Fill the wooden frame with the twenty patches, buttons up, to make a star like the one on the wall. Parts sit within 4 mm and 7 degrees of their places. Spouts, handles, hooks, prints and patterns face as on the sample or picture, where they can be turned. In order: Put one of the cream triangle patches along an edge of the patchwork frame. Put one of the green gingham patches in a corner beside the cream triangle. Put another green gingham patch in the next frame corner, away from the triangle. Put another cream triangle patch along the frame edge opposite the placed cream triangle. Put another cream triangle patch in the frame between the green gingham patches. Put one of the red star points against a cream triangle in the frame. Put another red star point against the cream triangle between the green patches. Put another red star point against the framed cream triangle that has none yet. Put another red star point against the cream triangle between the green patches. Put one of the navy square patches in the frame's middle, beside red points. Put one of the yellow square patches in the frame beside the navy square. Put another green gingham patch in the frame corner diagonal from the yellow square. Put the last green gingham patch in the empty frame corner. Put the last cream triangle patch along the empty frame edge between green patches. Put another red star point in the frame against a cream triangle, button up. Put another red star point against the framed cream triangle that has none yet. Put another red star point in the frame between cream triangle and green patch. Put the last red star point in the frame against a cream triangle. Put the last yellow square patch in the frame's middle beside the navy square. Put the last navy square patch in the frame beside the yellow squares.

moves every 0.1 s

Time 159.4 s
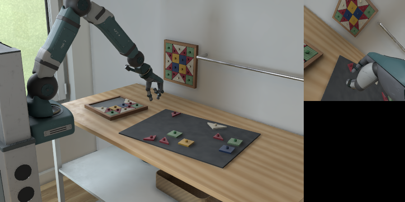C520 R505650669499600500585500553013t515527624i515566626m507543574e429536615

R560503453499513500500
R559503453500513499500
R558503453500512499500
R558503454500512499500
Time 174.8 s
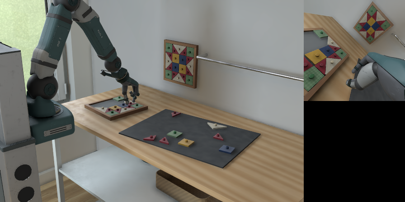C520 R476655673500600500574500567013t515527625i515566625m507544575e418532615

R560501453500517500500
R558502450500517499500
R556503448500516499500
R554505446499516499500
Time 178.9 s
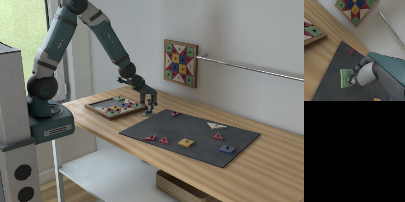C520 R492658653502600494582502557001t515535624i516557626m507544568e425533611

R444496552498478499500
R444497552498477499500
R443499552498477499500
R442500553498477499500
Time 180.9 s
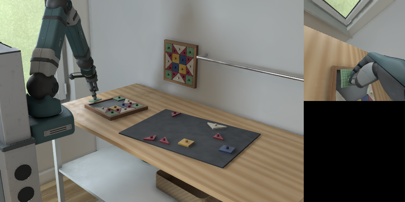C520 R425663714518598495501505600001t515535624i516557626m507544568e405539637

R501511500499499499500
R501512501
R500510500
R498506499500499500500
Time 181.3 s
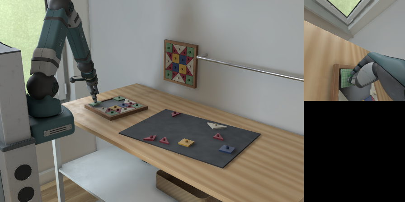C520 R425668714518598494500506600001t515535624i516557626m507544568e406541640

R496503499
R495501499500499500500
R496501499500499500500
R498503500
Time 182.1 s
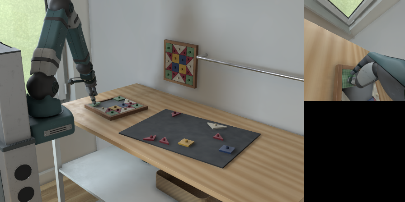C520 R423669714519598494498506600002t515533625i516558626m507544568e406542642

Rt501495500i500505500
Rt501491500i499511499m500500502
Rt500495500i499508499
R500500500t500498500i500504500m500500502
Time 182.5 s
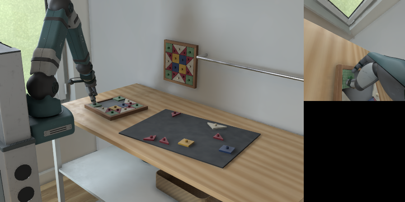C520 R423669714519598494498506600014t515526625i515567625m507544570e406542642

Rm499500502
Rt500501500i500499500m499500502
Rm500500502
Rm500500502
Rm500500502
R500499500m500500502
R501492499
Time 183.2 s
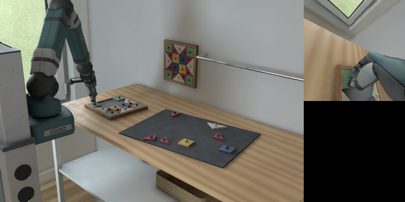C520 R423669714519598494498506600012t515527625i515566625m506543574e406542642

R505485498500501500500
R520481491500506500500
R537481484501511501500
R553485477501516502500
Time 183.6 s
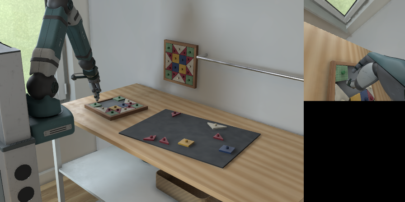C520 R431663711517598493506506600012t515527625i515566625m506543574e407538635

R562488473501518502500
R567492470501520502500
R569493469501520502500
R569495469501520501500
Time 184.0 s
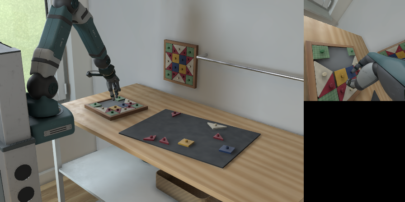C520 R456659699512599491533505594012t515527625i515566625m506543574e415536628

R569496469502520501500
R570497468502520501500
R570497468502519501500
R569498468502518501500
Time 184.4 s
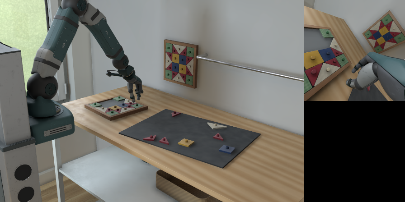C520 R483657687507599491558503581012t515527625i515566625m506543574e425538624

R569499468502518501500
R569499467502518501500
R569500467502517500500
R568501467502516500500
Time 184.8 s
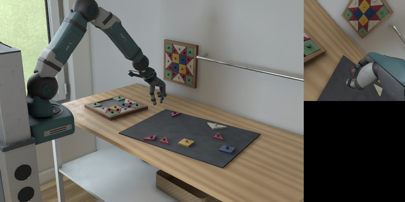C520 R510657675503600493577503564012t515527625i515566625m506544574e436542621

R568501467502515500500
R568502467502515500500
R568503468503514500500
R568504468503513500500
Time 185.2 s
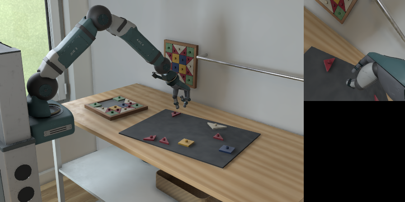C520 R537657662500600496588502547012t515527625i515566625m506544574e449551618

R566505468503513500500
R562506470502511499500
R556507473502509499500
R544507479501507499500
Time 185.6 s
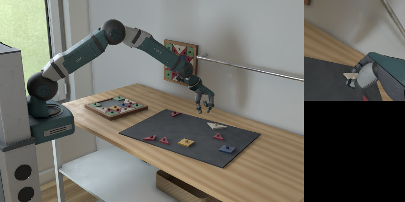C520 R562659651499600499595501532012t515527625i515566625m506544574e462564615

R532507484501505499500
R520507490501503499500
R512507493
R506504497
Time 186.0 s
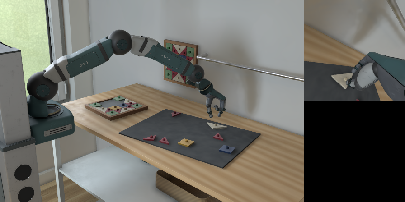C520 R571662646500600500596500527012t515527625i515566625m506544574e467573613

hold
R501500500500500500500
hold
hold
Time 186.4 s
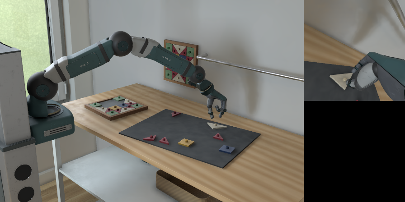C520 R572663646500600500596500527012t515527625i515566625m506544574e468574613

hold
R500508500
R500516500
R500520500
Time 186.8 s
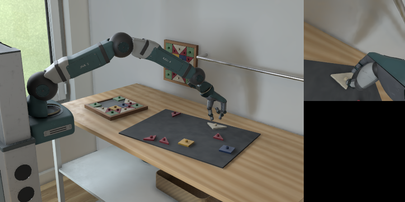C520 R572666646500600500596500527012t515527625i515566625m506544574e469575613

R500517500t500505500i500495500
R500513500
R500509500t500505500i500495500
R500505500t500505500i501495500
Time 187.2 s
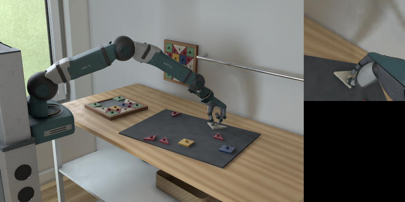C520 R572672646500600500596500527006t515532625i516562626m506544574e470578614

Rt500505500i501495500
Rt500503500i501494500
Rt499499500i500494500
Rt500504499i500496499m500500499
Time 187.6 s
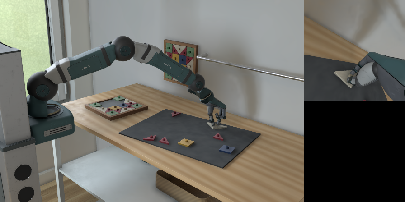C520 R572672646500600500596500527001t515534625i516558626m506544574e470579614

Rt500506498i500496498m500500497
Rt501509498i501495498
Rt500507499m500500497
R500500500m500500497
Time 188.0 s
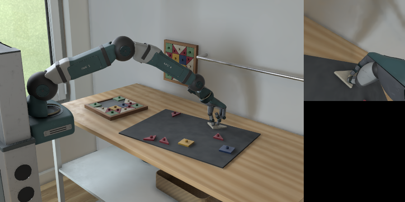C520 R572672646500600500596500527000t515535625i516556626m506544571e470579614

R499494500
R496487502
R484479510500497500500
R469476518499494500500
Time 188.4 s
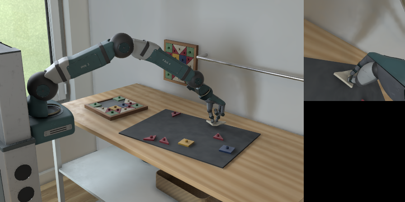C520 R570667647500600500596500528000t515537625i516555625m506544569e468574614

R455479527498491500500
R447483533498489500500
R442488536498488500500
R440490537497487500500
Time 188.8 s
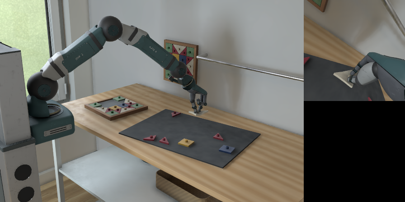C520 R549660660501600497591500542000t515537625i516555625m506544569e456558618

R440492538497486500500
R440494538497485500500
R439495539497485500500t501505498m500500499
R439496539497485500500
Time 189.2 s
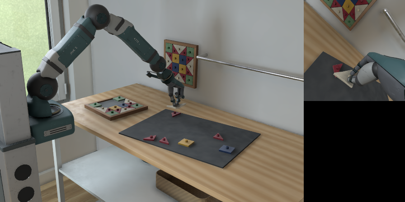C520 R525657674503600493580502559000t515537625i516555626m506544569e444548622

R438497539497484499500
R439498539498483499500
R438499539497483499500
R438499539497483499500
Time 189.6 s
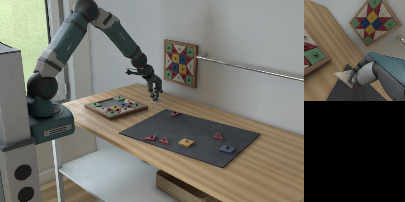C520 R500656689507599491564503577000t515537624i516555626m506544568e432543627

R438500539498482499500
R438501539498482499500
R437502539498482499500
R437502539498481499500
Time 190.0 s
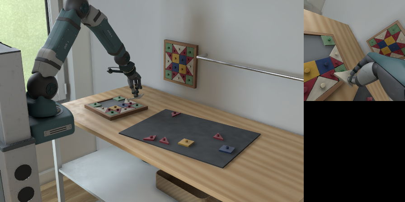C520 R476656704512599490543505590000t515537624i516555626m506544568e423541632

R436504539498481499500
R437505538498482499500
R441507536499483499500
R447508532499485499500
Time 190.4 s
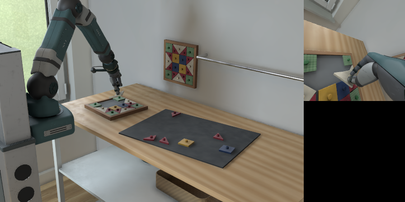C520 R452658719517598490518507598000t515537624i516555626m506544568e415542638

R459508525500489499500
R470508518500492500500
R481508511500495500500
R488507507
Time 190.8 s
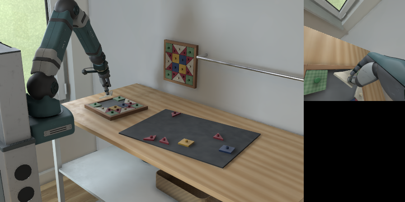C520 R439661727519598492506508600000t515537624i516555626m506544568e411544644

R494505503
R497502501
hold
hold
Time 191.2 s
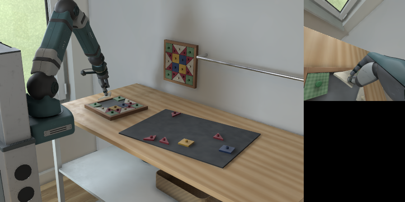C520 R438663728519598492505507600000t515537624i516555626m506544568e411545645

hold
R501504499501503501500
R501508498502505503500
R501510498503507503500
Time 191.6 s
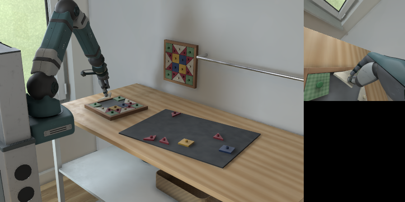C520 R438664727516598493509506599000t515537624i516555626m506544568e411546645

R501509499503506503500
R501508499502504502500
R500507499
R499505501
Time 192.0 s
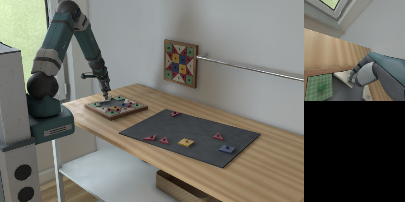C520 R438668727513599495514503599000t515537624i516555626m506544568e412547647

R498504503500499500500
R498503502
R499503501t501504499i500497499
Rt501501500i500499500
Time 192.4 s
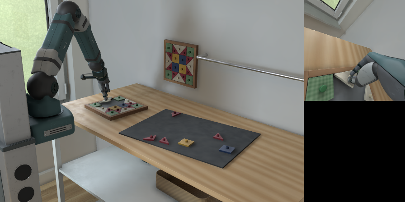C520 R437669728513599495514504599000t515537624i516555625m506544568e412548648

Rt500499500i500501500
R500501500t501497500i500504500
Rt501495500i500506500
Rt501490500i499510500m500500502
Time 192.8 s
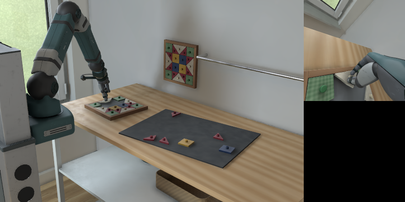C520 R437670728513599495514504599002t515533625i516558625m506544568e412548648

Rt500493500m500499503
Rt500496500m500499504
Rm500500502
Rm500500502
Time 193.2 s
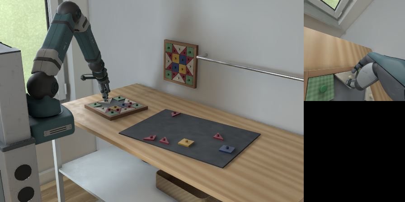C520 R437670728513599495514503599013t515527625i515566625m507543573e412548648

Rt500501500m500501502
Rt500501500
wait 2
R500492500
R503484498500501500500
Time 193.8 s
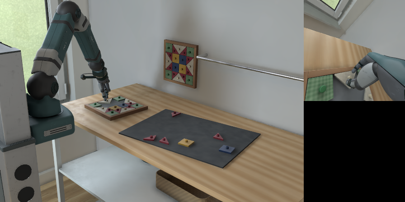C520 R437668728513599495514504599012t515527625i515566625m507544574e412548647

R517479492500505500500
R534478484501509501500
R549482477501514502500
R559486473501517502500
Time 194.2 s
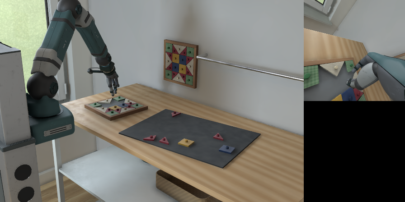C520 R452660721510599494528503596012t515527625i515566625m507544574e415543640

R564491471501518502500
R566493470502518502500
R566495469502518502500
R566497468502518502500
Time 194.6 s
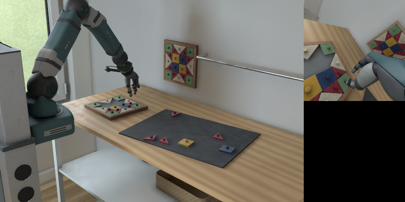C520 R478657709505600495552502585012t515527625i515566625m507544574e424543635

R566499468502518502500
R566501468502517501500
R566502468502517501500
R565504468502517501500
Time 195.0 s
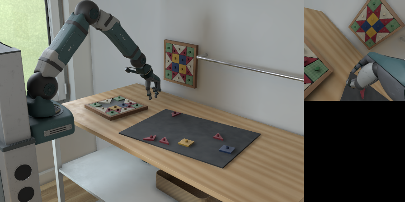C520 R504657696501600497572501570012t515527625i515566625m507544574e434546631

R561505470502515501500
R554507473502513500500
R542508479502510500500
R530508484501507500500
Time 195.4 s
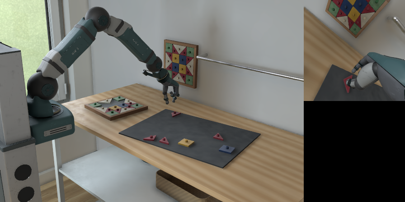C520 R524660687499600500583501556012t515527625i515566625m507544574e444552628

R519508490
R512508494500502499500
R506506497
hold
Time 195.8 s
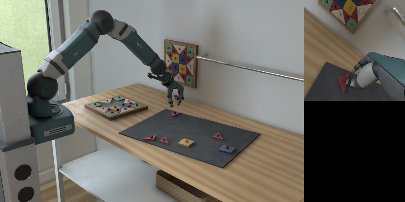C520 R528663685500600500584500554012t515527625i515566625m507544574e448555628

hold
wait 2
R500507500
R500515499
R500519499
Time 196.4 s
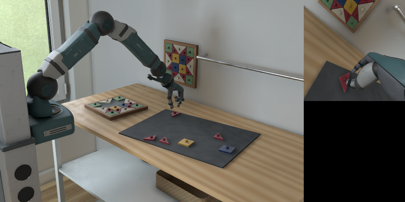C520 R528666684500600500584500554012t515527625i515566625m507544574e449557629

R500518499t500506500i500495500
R500514500
R500510500t500505500i500495500
Rt500505500i501494500
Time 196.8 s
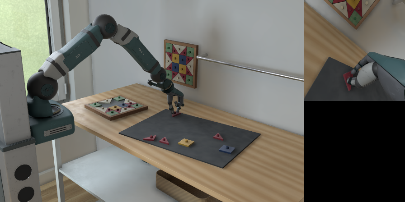C520 R528672684500600500584500554005t516533625i515562626m507544574e451560630

R500501500t500505500i501495500
Rt499500500i501494500
Rt500503499i500497499
Rt500505498i500496498m500500498
